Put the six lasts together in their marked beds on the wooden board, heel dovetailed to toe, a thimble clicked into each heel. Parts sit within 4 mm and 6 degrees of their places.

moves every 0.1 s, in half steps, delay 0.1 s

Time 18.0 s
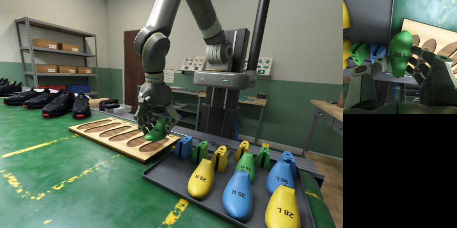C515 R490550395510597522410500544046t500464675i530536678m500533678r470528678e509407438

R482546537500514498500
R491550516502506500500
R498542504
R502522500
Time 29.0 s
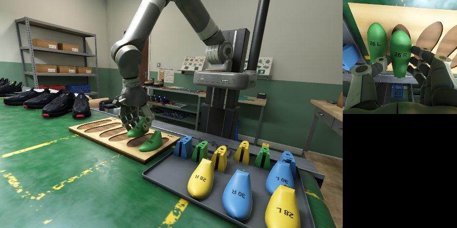C515 R471559412513597521415501552046t500467675i530535678m500536678r470530678e498414444

hold
hold
hold
hold
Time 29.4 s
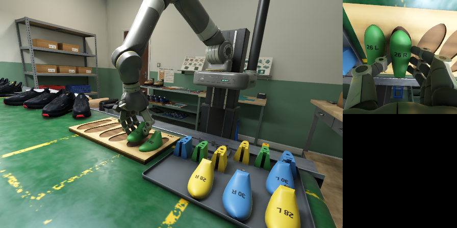C515 R471561412513597521415500552046t500467675i530535678m500536678r470530678e498414443

R500504498502498500500
R498510498504496500500
R498516498504496500500
R498518498502496500500
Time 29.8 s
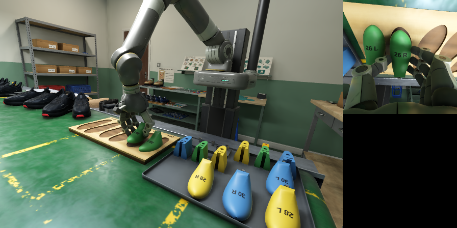C515 R471563411513597523414499550046t500467675i530535678m500536678r470530678e497417441

R500518498
R500514500
R500508500
hold
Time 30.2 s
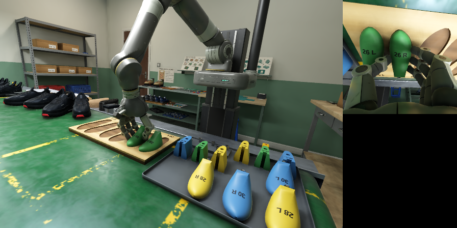C515 R471566411512597523413499550046t500467675i530535678m500536678r470530678e497419440

hold
Rt500514496i500491498m500493499r500492498
Rt500501500i500499500m500499500r500499500
Rt500498500i500502500m500502500r500502500
Rt500498500i500503500m500503500r500503500
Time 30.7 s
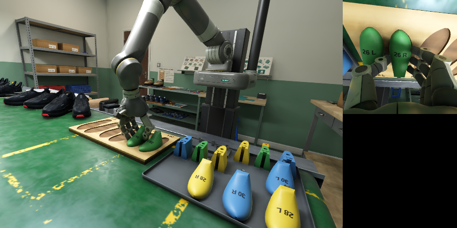C515 R471566411512597523413499550049t500464676i530535678m500536678r470531678e497419440

hold
Rm500501500
Ri500503501m500498500
hold
R500492500i500504501
R500476500
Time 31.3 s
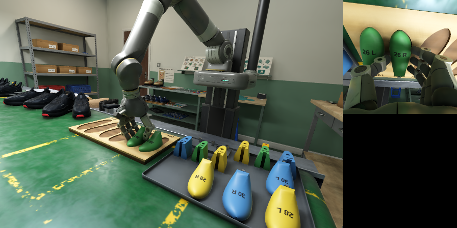C515 R471566411512597523413499550050t500463676i530536678m500537678r470533678e497418440

R502448500t500499500i500501500r500503500e511468521
R502420498t500498500i500498500
R517418485
R546440462502500498500
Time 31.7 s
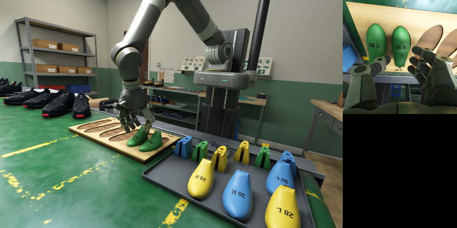C515 R471553411512597523413499550051t500463676i530538678m500537678r470536678e502409445

R567468439
R575490428502502498500
R576500428e524506461
R579502430e522510461
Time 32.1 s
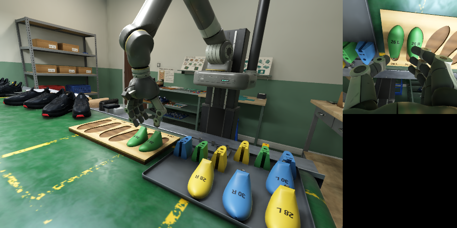C515 R486547397513596524414499550052t500462676i530537678m500537678r470536678e509407438

R581502430e526512459
R578502428502500498500e528514459
R578500428e528516457
R578500428e530516458
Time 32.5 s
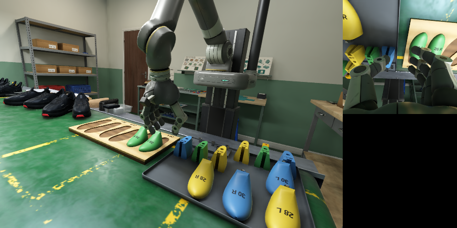C515 R503547382514596525414499551052t500462676i530537678m500537678r470536678e516410428

R578500428500502500500e532518458
R578502428
R578502428
R578500428
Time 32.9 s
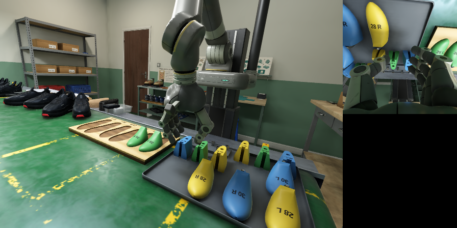C515 R520548366514596525414499551052t500462676i530537678m500536678r470536678e523415418

R579500430500502498500
R578502428
R578502428e534538460
R579502430
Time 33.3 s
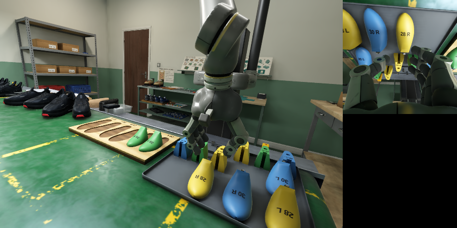C515 R538548350515595526415499552052t500462676i530537678m500536678r470536678e532422409

R577504430
R578506428500502498500
R577512430
R573516432
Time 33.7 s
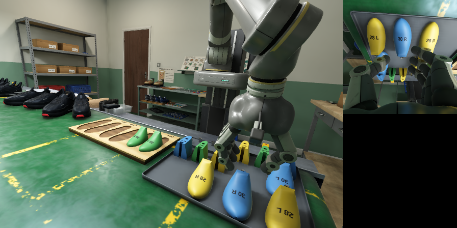C515 R555549334516595526415499553052t500462676i530537678m500536678r470536678e543434399

R561516443
R546512460500502498500
R525508477
R510504492
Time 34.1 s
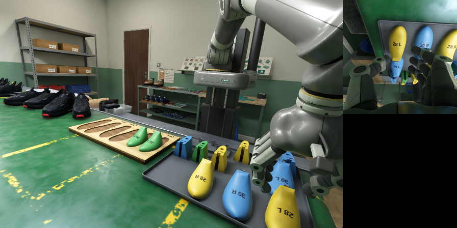C515 R568552323516595527415500553052t500462676i530537678m500536678r470536678e551445394

hold
R500498500
hold
hold
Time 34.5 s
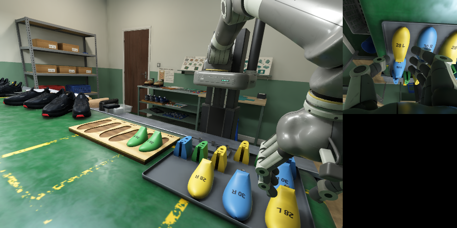C515 R568552322517595526415500553052t500462676i530537678m500536678r470536678e551445394

hold
R504516510t500494500i500506500m500506500r500506500
R509534518500498500500
R511554521t500494500e492512498
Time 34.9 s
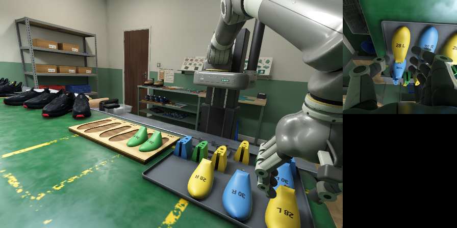C515 R569556324517595526415500553058t500459676i530540678m500540678r470540678e551445394

R511564519e492522496
R507560514e500526494
R504544508e500522496
R502522502
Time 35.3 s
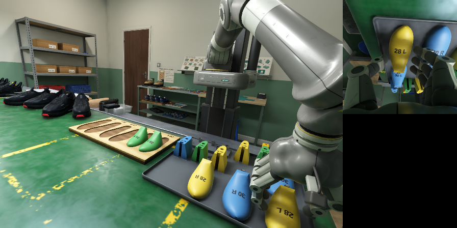C515 R571568327516595527415500553063t500456676i530542678m500542678r470542678e550451393

hold
hold
hold
Rt500504500i500495500m500496500r500496500
Rt500505500m500495500r500495500
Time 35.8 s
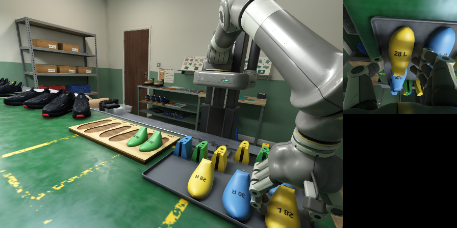C515 R571569327516595526415500553063t500456676i530542678m500542678r470542678e550451393

Ri500495500r500495500
R500500500t500505500i500500499m500495500r500495500
Rt500505500m500495500r500495500
Rt500499500m500495500r500495500
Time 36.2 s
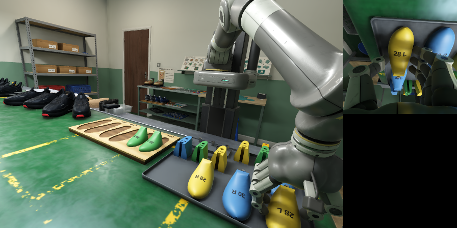C515 R571569327516595526415500553054t500460676i530540678m500537678r470536678e550451393

Rt500499500m500501500r500494500
Rm500501500r500494500
Rr500494500
Rm500499500r500499500
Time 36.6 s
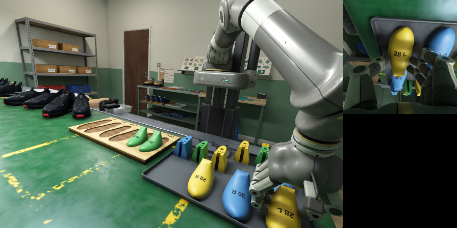C515 R571569327516595526415500553054t500459676i530540678m500537678r470530679e550451393

Rt500511498i500495500m500494499r500495498
Rt500522494i500489498m500488497r500489496
Rt500530491i500485497m500484496r500484495
R500496500t500528491
R500490500t500528491i500485497m500484496r500484495
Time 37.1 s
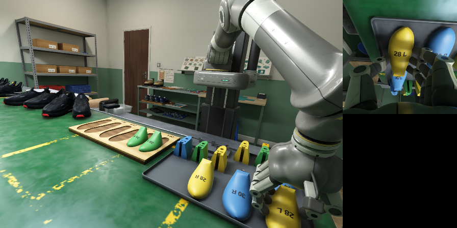C515 R571569327516595526415500553049t500463675i530538677m500535678r470529678e550451393

R500482500
R498470500
R498444500
R496420504
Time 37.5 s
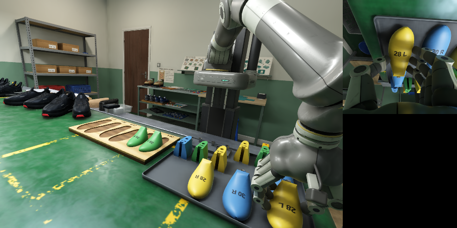C515 R571562327516595526415500553049t500463675i530538677m500535678r470529678e550446394

R481416517
R462428532
R438456549e456436536
R421484562e446448537
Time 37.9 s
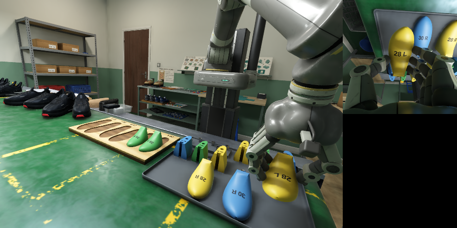C515 R563547334516595526415500553049t500463675i530538677m500535678r470529678e544430400

R415498568e446456537
R417498568e452460538
R417498568e454464538
R415498568e456468538
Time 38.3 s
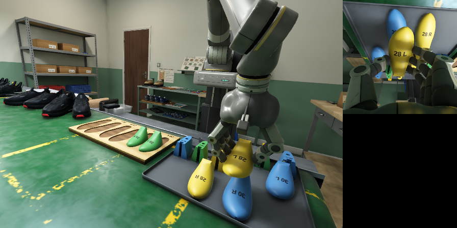C515 R544547349517595526415500553049t500463675i530538677m500535678r470529678e533421409

R415498566e458470538
R417500566e460474538
R417498566e462476540
R415498568e464480540
